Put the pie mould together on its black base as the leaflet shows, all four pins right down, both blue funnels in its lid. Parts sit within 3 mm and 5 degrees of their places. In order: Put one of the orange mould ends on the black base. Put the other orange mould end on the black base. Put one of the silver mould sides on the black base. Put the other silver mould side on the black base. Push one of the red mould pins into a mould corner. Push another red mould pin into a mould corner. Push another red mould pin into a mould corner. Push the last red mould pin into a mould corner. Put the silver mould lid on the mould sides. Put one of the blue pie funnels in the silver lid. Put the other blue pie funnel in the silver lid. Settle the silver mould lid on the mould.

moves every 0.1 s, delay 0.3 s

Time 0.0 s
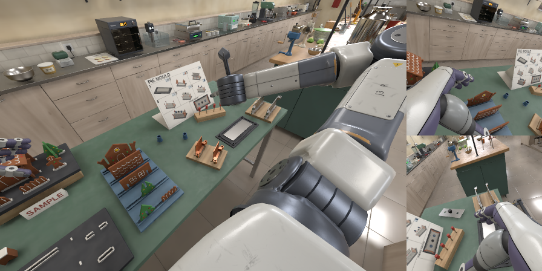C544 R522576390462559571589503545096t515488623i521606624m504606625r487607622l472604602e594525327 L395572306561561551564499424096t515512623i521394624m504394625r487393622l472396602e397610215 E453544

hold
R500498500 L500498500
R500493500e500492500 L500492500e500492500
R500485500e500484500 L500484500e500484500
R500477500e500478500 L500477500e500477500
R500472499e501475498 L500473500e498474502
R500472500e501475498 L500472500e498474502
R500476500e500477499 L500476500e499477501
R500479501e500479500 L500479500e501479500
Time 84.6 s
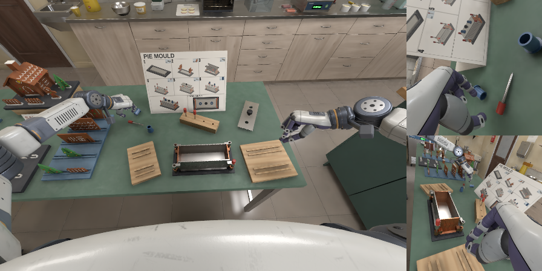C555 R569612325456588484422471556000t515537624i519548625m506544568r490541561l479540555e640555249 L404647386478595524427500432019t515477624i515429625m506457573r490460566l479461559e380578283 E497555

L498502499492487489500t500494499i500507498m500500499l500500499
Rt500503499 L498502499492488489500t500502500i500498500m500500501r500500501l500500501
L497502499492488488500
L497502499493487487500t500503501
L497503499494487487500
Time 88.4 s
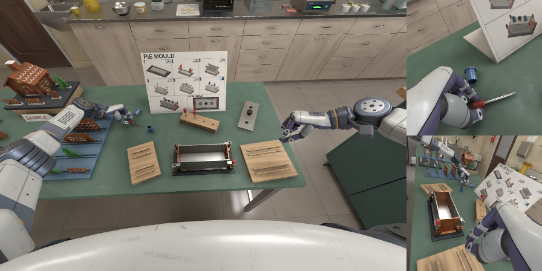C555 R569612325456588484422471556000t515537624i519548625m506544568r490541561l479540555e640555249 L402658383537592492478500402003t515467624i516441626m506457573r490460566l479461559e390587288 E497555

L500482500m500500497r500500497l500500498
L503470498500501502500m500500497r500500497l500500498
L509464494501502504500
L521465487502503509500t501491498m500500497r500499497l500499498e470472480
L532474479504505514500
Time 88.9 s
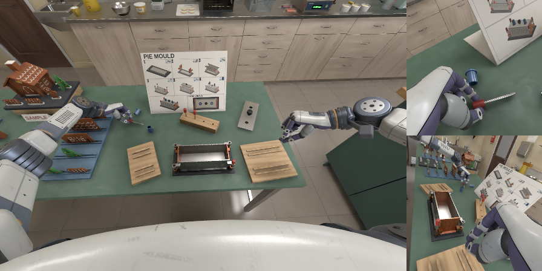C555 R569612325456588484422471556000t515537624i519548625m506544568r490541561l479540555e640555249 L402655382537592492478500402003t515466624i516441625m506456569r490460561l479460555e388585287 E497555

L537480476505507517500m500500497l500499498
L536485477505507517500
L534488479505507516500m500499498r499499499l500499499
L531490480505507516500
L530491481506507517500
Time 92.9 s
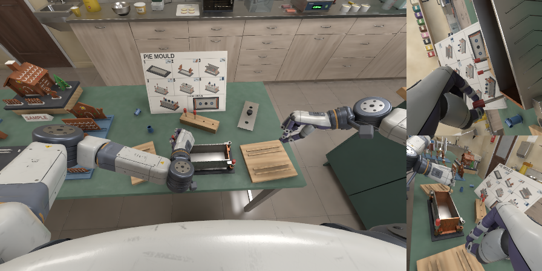C555 R570612325456588484422471556000t515537624i519548625m506544568r490541561l479540555e640555249 L471630335435545561432503426003t515466624i516441625m506455563r490457556l478458551e407587301 E497555

L500513500
L500508500
L500506500
L500504500
L500502500
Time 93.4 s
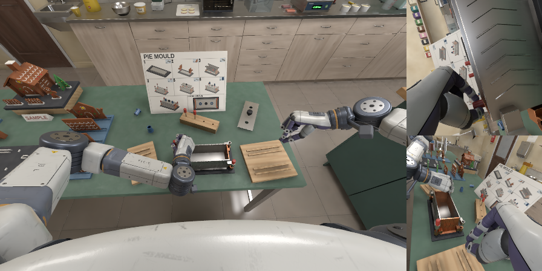C555 R570612325456588484422471556000t515537624i519548625m506544568r490541561l479540555e640555249 L471638336435545561432503426003t515466624i516441625m506455563r490457556l478458551e408591299 E497555

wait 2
Lt501495499i500504499
Lt501500500i500501500
Lt500502500i500498500
Lt500504500i499496500
Lt500510500i499489500m500500502r500501502l500501501
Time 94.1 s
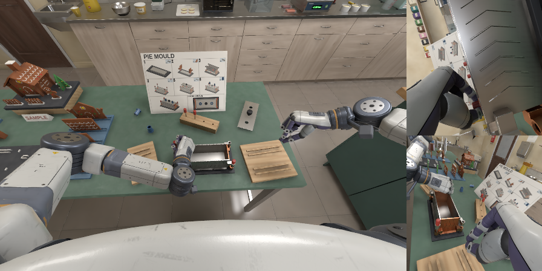C555 R569612325456588484422471556000t515537624i519548625m506544568r490541561l479540555e640555249 L471640336435545561432503426004t514466624i516441626m506455563r490457556l478458551e408592298 E497555

Lt501514500i500485500m500500504r500504503l500500503
Lm500500505r500501505l500501503
Lt500506500m500502508r500501504l501502506
Li500499500m500501507r500499505
Lr500501505l500500503
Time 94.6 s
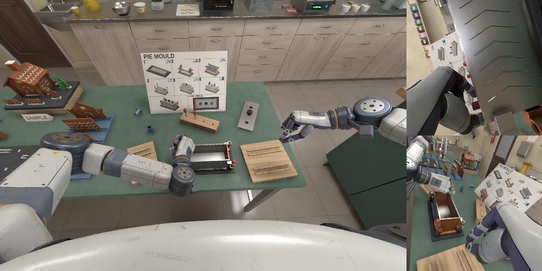C555 R569612325456588484422471556000t515537624i519548625m506544568r490541561l479540555e640555249 L471640335435545561432503426019t515476625i515430626m506455565r490459557l478459552e408592298 E497555

L500496500m500500502l500500502
L500490500r500500502e499493504
L501483504499501499500r500500501e498488506
L504478512498502498500
L509479523495503495500
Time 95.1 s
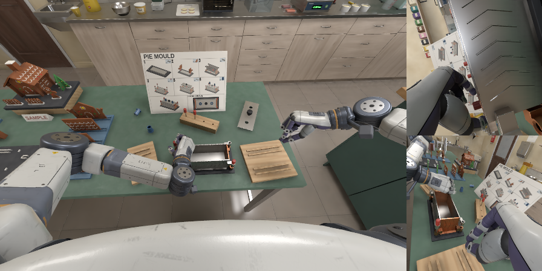C555 R569612325456588484422471556000t515537624i519548625m506544568r490541561l479540555e640555249 L471639335435545561432503426027t515482625i515425626m506457574r490460565l478460559e408592298 E497555

L513486535492504492500
L514493540489506490500
L514497541488507489500e493480505
L513499538487507489500
L513500537487507490500
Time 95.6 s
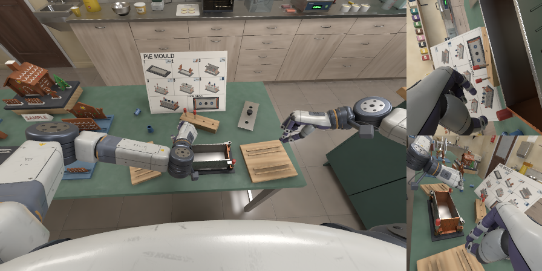C555 R569612325456588484422471556000t515537624i519548625m506544568r490541561l479540555e640555249 L475631346442555560429502429027t515482625i515425626m506457574r490460566l478461559e406585301 E497555

R500500500 L513501537487507490500
L513501538487508490500
L513501539487507490500
L514501539488506491500e514485512
L513502534490505493500
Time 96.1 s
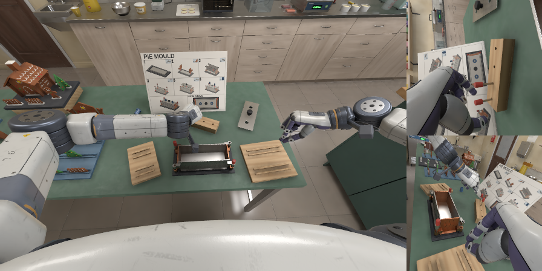C555 R569612325456588484422471556000t515537624i519548625m506544568r490541561l479540555e640555249 L483631365460576551422500438027t515482625i515425626m506457574r490460566l478461559e404577304 E497555

L510500527493504495500
L506501516496502497500
L503500507
hold
hold
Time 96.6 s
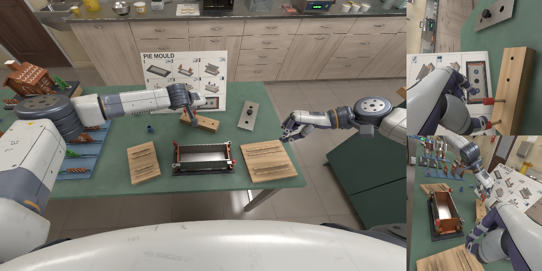C555 R569612325456588484422471556000t515537624i519548625m506544568r490541561l479540555e640555249 L489632380473588540417500445027t515482625i515425626m506457574r490460566l478461559e411570309 E497555

hold
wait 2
L500506500t500494500i500505500
L500512499
L500516499t500494500i500506500
L500515500500501500500t500495500i500506500
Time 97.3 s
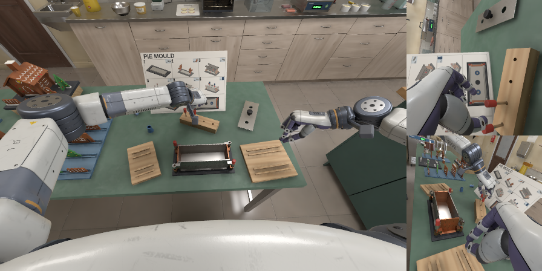C555 R569612325456588484422471556000t515537624i519548625m506544568r490541561l479540555e640555249 L490632382475588539416500445027t515482625i515425626m506457574r490460566l478461559e412570310 E497555

L501512501t500495500i500506500
L501509500t500495500i500506500
Lt500495500i500506500
Lt500495500i500506500
Lt500495500i500506500
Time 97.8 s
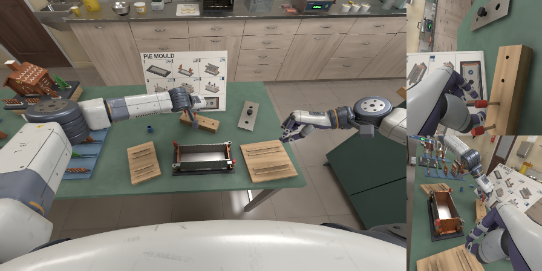C555 R569612325456588484422471556000t515537624i519548625m506544568r490541561l479540555e640555249 L490639382475588539416500446014t515474625i515433626m506457574r490460566l478461559e413574309 E497555

Lt500495500i501506500
Lt500498499i500503499
Lt500494498i501506498m500500499r500500499
Lt501490496i502510496m500500497r500500497l501500497
Lt501490497
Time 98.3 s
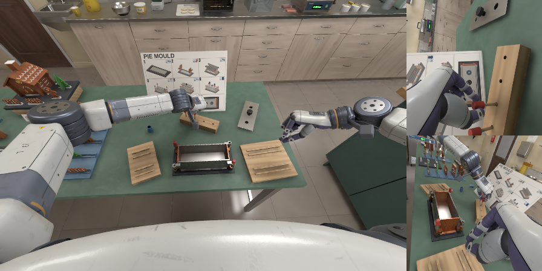C555 R569612325456588484422471556000t515537624i519548625m506544568r490541561l479540555e640555249 L490640382475588539416500446004t515468625i515441626m506457574r490460566l478461559e414574309 E497555

Lm500500497r500500497
L500499500m500500497r500500497l501499498
L500491500m500500497l501499498
L499481500m500500497r500500497l500500498
L499468497m500500497l500500498e492480502
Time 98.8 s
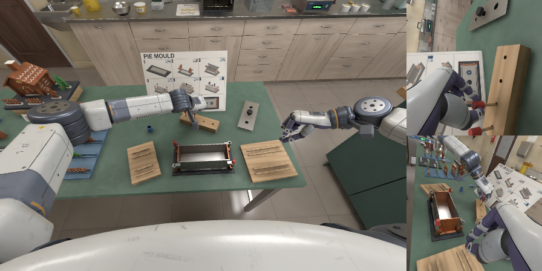C555 R569612325456588484422471556000t515537624i519548625m506544568r490541561l479540555e640555249 L490640382475588539416500446003t515467624i516442625m507457571r490460563l479461557e414574309 E497555

L498461491500502500500m500500497r500499497l500500498e488476501
L493462475500506500500e475476494
L488470459500510500500m500500497l500499498
L484479448500514499500m500499498r499499499
L483486444500516499500
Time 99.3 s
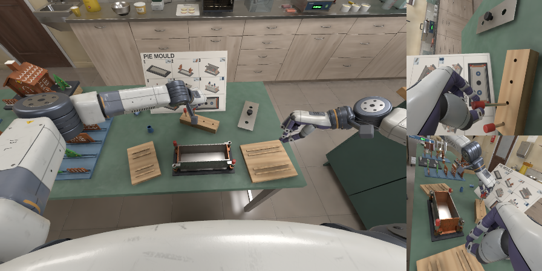C555 R569612325456588484422471556000t515537624i519548625m506544568r490541561l479540555e640555249 L490628380475588540415500447003t515467624i516442625m507456566r490460559l479460553e410568309 E497555

L483492442500518499500
L484496442500518499500t502490498m500499499r500499499l500499499e462489470
Rt500504499 L484497443500519499500
L484496442499519499500
L484497442499518499500
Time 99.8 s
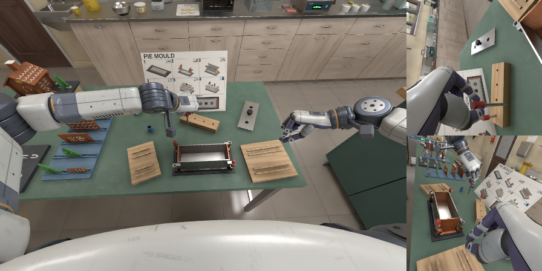C555 R570612325456588484422471556000t515537624i519548625m506544568r490541561l479540555e640555249 L483618356486588546405502468003t515467624i516442625m507455563r490459557l478459551e391561299 E497555

L484499443499517500500
L484502446500515500500
L487504454500512499500
L491508465499508499500
Ri499501500 L494511477499505500500
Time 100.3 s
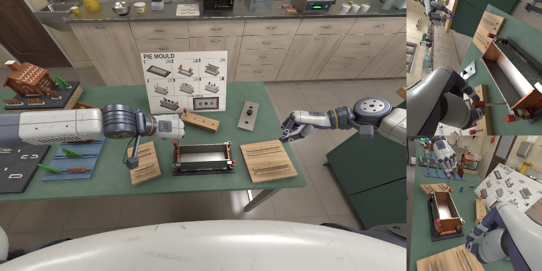C555 R569612325456588484422471556000t515538624i519549625m506544568r490541561l479540555e640555249 L476616330501588548400503496004t516467625i516442625m507455563r490458556l478458551e374557281 E497555

L497508490
L499504497
Ri500501500
hold
hold
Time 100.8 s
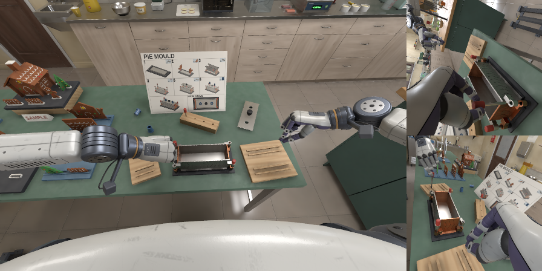C555 R569612325456588484422471556000t515537624i518549625m506544568r490541561l479540555e640555249 L471620311509588547401503512004t516467625i516442625m507455563r490458556l478458551e367557270 E497555

Ri500501500 L501502500501500501500
Rt500503499 L501505500503500502500
L501507499
L501507499
L500509499
L500511500
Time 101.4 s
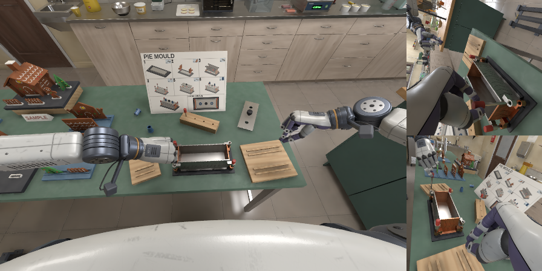C555 R569612325456588484422471556000t514537624i518548625m506544568r490541561l479540555e640555249 L471621311508587548401502512004t516467625i516442625m507455563r490458556l478458551e368558271 E497555

Ri500502500 L500515500
Ri500502500 L500517501
Ri500502500 L499519500e502507502
Ri500502500 L500520500
Ri500502500 L500520500
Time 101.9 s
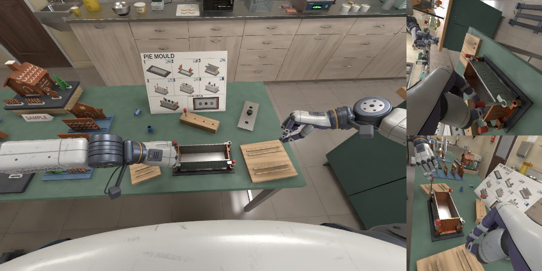C555 R569612325456588484422471556000t514537624i518548625m506544568r490541561l479540555e640555249 L471626311507587549401501512004t516467625i516442625m507455563r490458556l478458551e368561271 E497555

Ri500502500 L500518500
Ri500502500 L500513500
Ri500502500 L500510500
Ri500502500 L500507500
Ri500502500 L500505500
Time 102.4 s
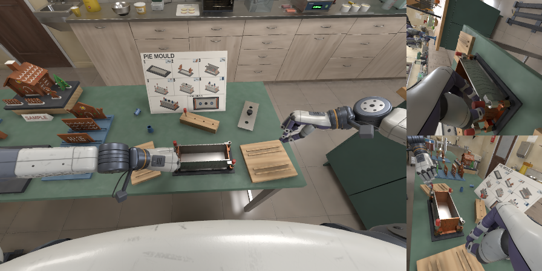C555 R569612325456588484422471556000t514537624i518548625m506544568r490541561l479540555e640555249 L471635311507587549401501512004t516467625i516442625m507455563r490458556l478458551e370566272 E497555

Ri500502500 L500503500
Ri500502500
Ri500502500
Ri500502500
Ri500502500
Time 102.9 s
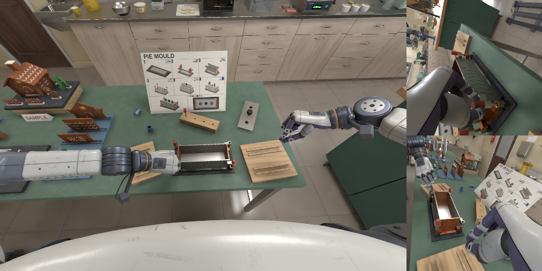C555 R569612325456588484422471556000t514537624i518548625m506544568r490541561l479540555e640555249 L471639311507587549401501512004t516467625i516442625m507455563r490458556l478458551e370568272 E497555

R494501504t500501499i500504501 Lt501495499i500504499
R485503510502497498500t500491500i499515503m500500503r500500502l500500502 Lt501500500i500501500
R473505518504494496500t500481500i499527502m500500505r500501503l500499504 L500496500t500502500i500498500
R463507525506491494500t500479501i497528501m500500505r500501503l500499504 L500489501t500504500i500496500
R455509529508488493500t500487500i498518498r500500502e479544545 L496479502498499499500t500510499i500489499m500500502r500501502l500501501
R453509529509486492500i498507498 L489473503494496498500t499514499i499484499m500502507r500503503l501502505
R453509529510485492500i499501499r500499501 L482473504490492497500t499510500i499488500m500501505r500501506l500501504
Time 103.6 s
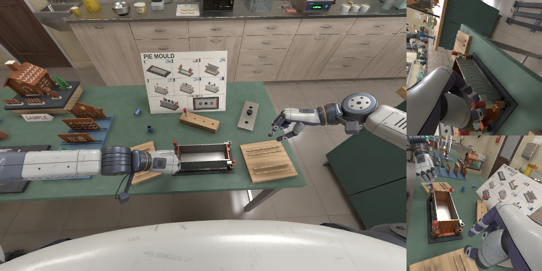C555 R562614330460590485418472551015t514525624i518566628m506543572r490541563l478539558e639563254 L471638311507587549401501512007t516469625i516440626m507455563r490458556l478458551e370568272 E497555

R455509527511486492500t500500501r500499501 L477478505487490496500m500500506r500500504l501502504
R458508526512486493500i500499500r500499501 L476483505486489495500t500501500m500500506r500500503l500501504
R460508525512485494500t501501500 L477486506485488494500r500500502l501501504
R461508524512485494500 L478489505485488494500r500500502l500500502
R462508523513485495500 L479490505485488493500r500500502l500500502
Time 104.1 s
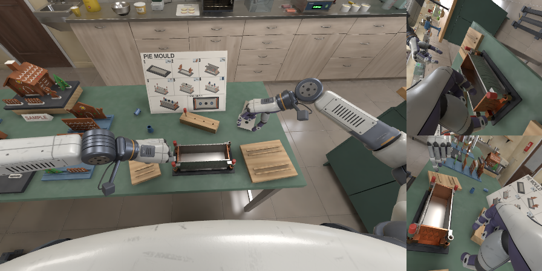C555 R540619344475597492406478525029t514516624i515577626m506543574r490540565l478539559e625581277 L464626312507593537400507501027t515482625i515425625m507456570r490460562l478461556e366557267 E497555

R462508523513485496500t500501500i500499500 L478491505486488492500r500500502l500500501
R462508523513486496500e465502529 L478492505486488492500r500500502
R462508523513486497500 L478492505486488491500
R463508523513485498500 L478492505487488491500
R462509524513485498500 L477492504487488490500
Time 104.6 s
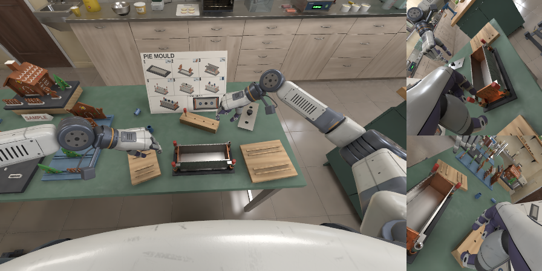C555 R521623357484598508401484495027t515517624i515576626m506543574r490540566l478539559e607588295 L453621314513598515404516477026t515482624i515425626m507456574r490460565l478461559e362553257 E497555

R460509525514486499500 L477492504488488490500
R458509526514486500500 L475491505488488489500
R456511527514485500500 L474491505489488489500
R457510528512486501500 L473491505490489489500
R458510527511488501500 L472491504491490489500
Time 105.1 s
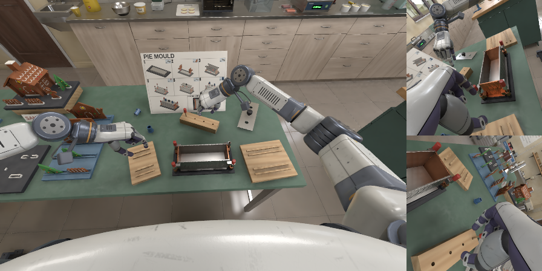C555 R501627370483595526406492467027t515518624i515576626m506543574r490540566l478539559e587589308 L442617316528596497415524454026t515482624i515425626m507456574r490460566l478461559e360553247 E497555

R465507524509491501500 L478493503493492491500
R474506517507494501500 L489496502
R485503511504497501500
R494502505
hold
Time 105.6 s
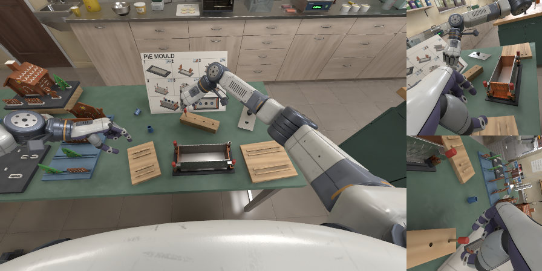C555 R482631382476589538414499449027t515518624i515576626m506543574r490540566l478539559e562587315 L431613318545589489428529437026t515482624i515425626m507456574r490460566l478461559e359553239 E497555

hold
hold
R499506499500499500500t500504501i500494500
R499512499
R499515499500499500500t500505500i500494500 L500500500
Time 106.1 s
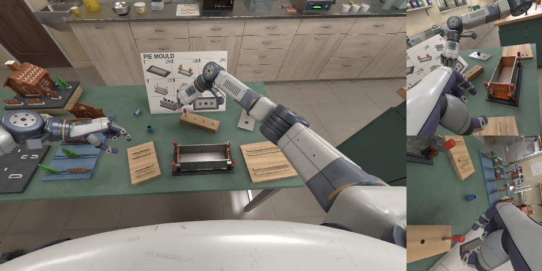C555 R478632385474588540416500446027t515518624i515576626m506543574r490540566l478539559e556586316 L430612318546588489429529436026t515482624i515425626m507456574r490460566l478461559e359553239 E497555

R500514500t500506500i500494500
R500512500t500506500i500494500
R500509500t500505500i500494500
Rt500506500i500494500
Rt500506500i500494500
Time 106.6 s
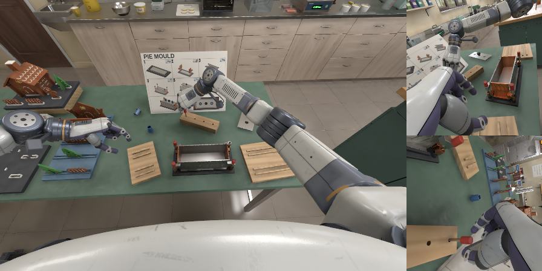C555 R477637385473588540416500445018t515523625i515569626m506543574r490540566l478539559e554587315 L430612318546588489429529436026t515482624i515425626m507456574r490460566l478461559e359553239 E497555

Rt500505500i501493500
Rt500506500i501493500
Rt499502499i500497499
Rt500507498i500494498m500500499r500500499
Rt501510496i501490496m500500497r500500497l501500497
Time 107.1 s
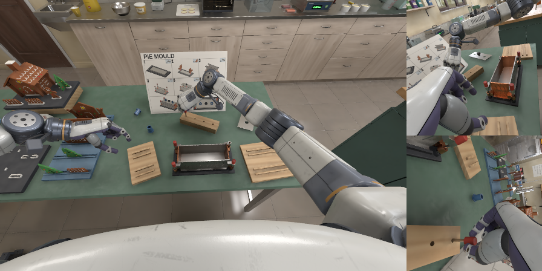C555 R477640385473588540416500445005t515532625i516560626m506543574r490540566l478539559e553588315 L430612318546588489429529436026t515482624i515425626m507456574r490460566l478461559e359553239 E497555

hold
Rt501510497m500500497r500500497
R500499500m500500497r500500497l501501498
R500492500m500500497l501501498
R500482500m500500497r500500497l500500498e508492504
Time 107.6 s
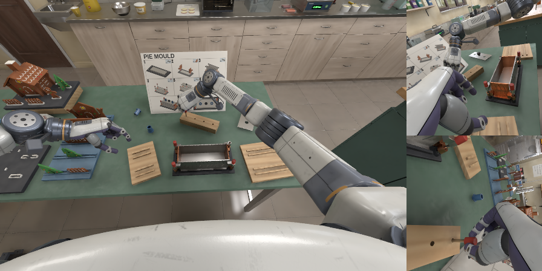C555 R477640385474588540416500445003t515533624i516557626m506544572r490540563l479539557e553588315 L430612318546588489429529436026t515482624i515425626m507456574r490460566l478461559e359553239 E497555

R502470499m500500497l500500498
R505463495500501500500m500500497r500501497l500500498
R516465485500506500500
R529471475499510500500m500500497r499501498l500501498
R538483466499514500500
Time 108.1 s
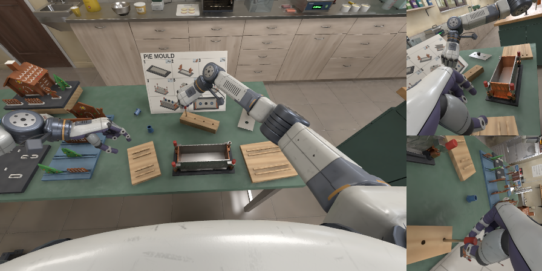C555 R478631385474588540416500445003t515533624i516557626m506544567r491540559l479540553e556585316 L430612318546588489429529436026t515482624i515425626m507456574r490460566l478461559e359553239 E497555

R540489462499516501500e565507478
R540496460499517501500m500501499r500502499l500501499e562506473
R538497462498517501500e555503471
R539499462498518501500
R539499462499519501500
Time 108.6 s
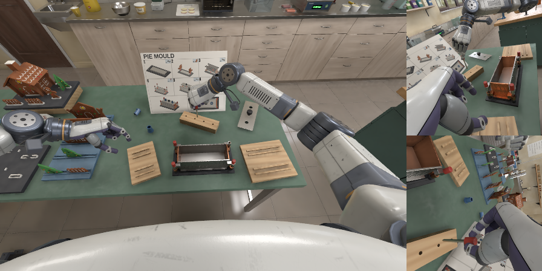C555 R494620371483588545407500464003t515533624i516557626m507544563r490541557l479541551e583587311 L430612318546588489429529436026t515482624i515425626m507456574r490460566l478461559e358553239 E497555

R540500462499518501500
R539499463499517501500
R537499465499515501500
R532500470499512501500
R526500476499508500500
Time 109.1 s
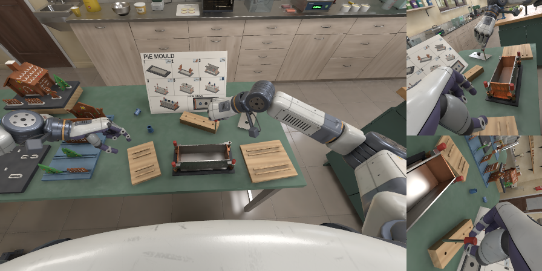C555 R515620351496588547400497495003t515533624i516557626m507545563r490543556l478542551e608588294 L430612318546588489429529436026t515482624i515425626m507456574r490460566l478461559e359553239 E497555

R518500484499505500500
R509500491
hold
hold
hold
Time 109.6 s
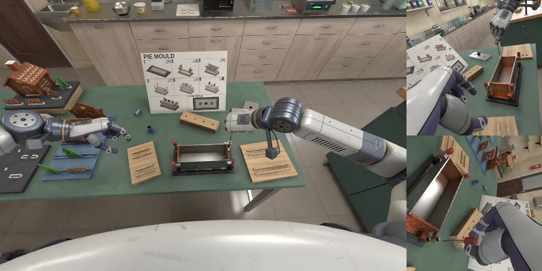C555 R528620339502589546401496512003t515533624i516557626m507545563r490543556l478542551e623584279 L430612318546588489429529436026t515482624i515425626m507456574r490460566l478461559e359553239 E497555

hold
hold
R501500501
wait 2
R501500500
Rt502510498
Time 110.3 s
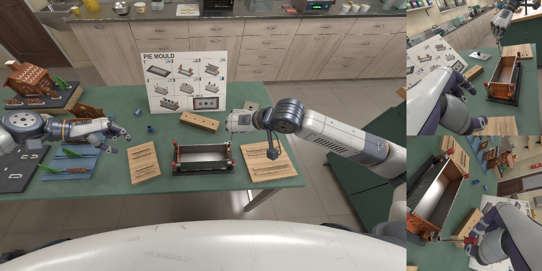C555 R529620339502589546401496512003t515533624i516557626m507545563r490543556l478542551e624584278 L430612318546588489429529436026t515482624i515425626m507456574r490460566l478461559e359553239 E497555

hold
R499502499
R497504497502500501500
R497505497
R499506498
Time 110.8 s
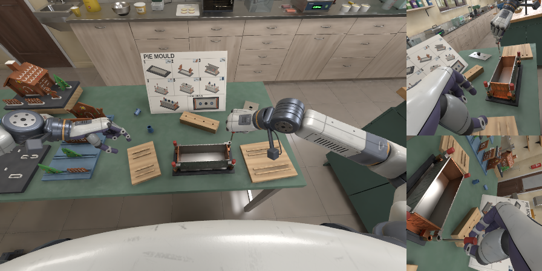C555 R529620339502589546401496512003t516533625i516558626m507545563r490543556l478542551e624584278 L430612318546588489429529436026t515482624i515425626m507456574r490460566l478461559e359553239 E497555

R500508500
R500511500
R500514500
R500516500
R500518499
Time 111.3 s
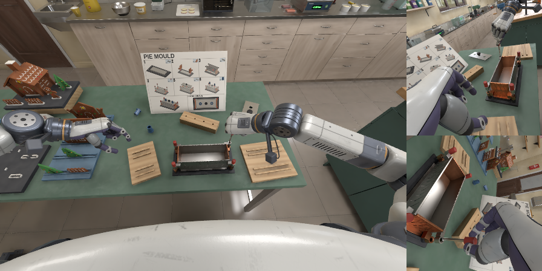C555 R528622338501588547401495512003t516533625i516558626m507545563r490543556l478542551e624585276 L430612318546588489429529436026t515482624i515425626m507456574r490460566l478461559e359553239 E497555

R499520499
R499520500
R500519500
R500515500
R500512500
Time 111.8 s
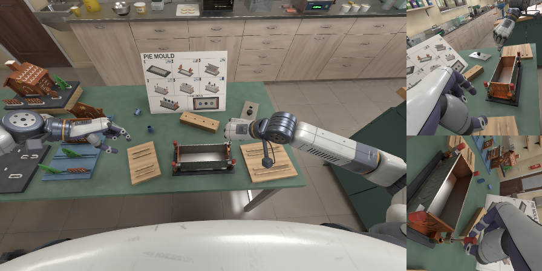C555 R528631338501588547401495511003t516533625i516558626m507545563r490543556l478542551e623588275 L430612318546588489429529436026t515482624i515425626m507456574r490460566l478461559e359553239 E497555

R500509500
R500506500
R500504500
hold
hold
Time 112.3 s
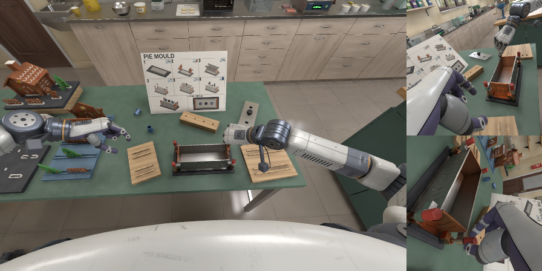C555 R528638338501588547401495512003t516533625i516558626m507545563r490543556l478542551e622591273 L430612318546588489429529436026t515482624i515425626m507456574r490460566l478461559e359553239 E497555

hold
Rt501505499i501495499
Rt501500500i500499500
Rt500498500i500502500
Rt500496500i499504500
Rt500490499i499511499m500500502r500499502l500499501
Rt500480499i500522499m500501504r500497503l500498505
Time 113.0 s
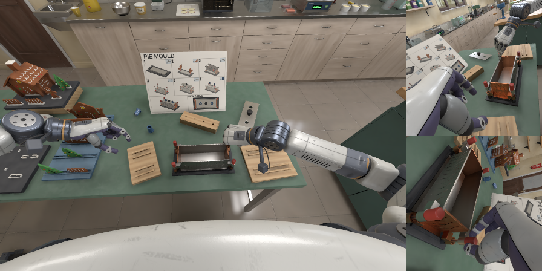C555 R528639338501588548401495511004t515532625i516558626m507545563r490543556l478542551e622591273 L430612318546588489429529436026t515482624i515425626m507456574r490460566l478461559e359553239 E497555

Ri500520499m500500505r500498506l500499504
Ri500513500m500498508r500499504l501498504
Rm500498507r500500503l501499504
Rr500500502l501499504
Rr500500502
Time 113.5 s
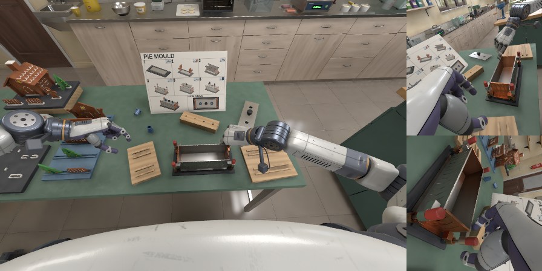C555 R528639338501588547401495512027t515518624i515575625m507545566r490540558l478540554e622591273 L430612318546588489429529436026t515482624i515425626m507456574r490460566l478461559e359553239 E497555

Rr500500502
R500496500m500500501r500500502
R500488500r500500502
R504483506
R510481516500499500500
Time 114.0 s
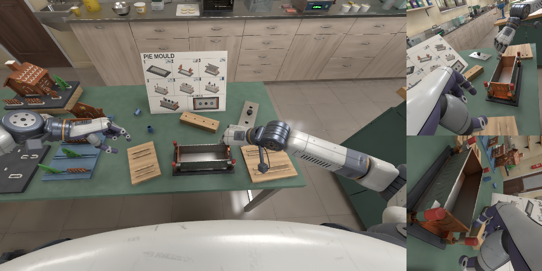C555 R528639338501588547401495512038t515510624i515583625m507543574r490540564l479539559e622591273 L430612318546588489429529436026t515482624i515425626m507456574r490460566l478461559e359553239 E497555

R518488529500496500500
R526498540500494499500
R530508547500492499500
R531512549500491499500
R530514548501490499500
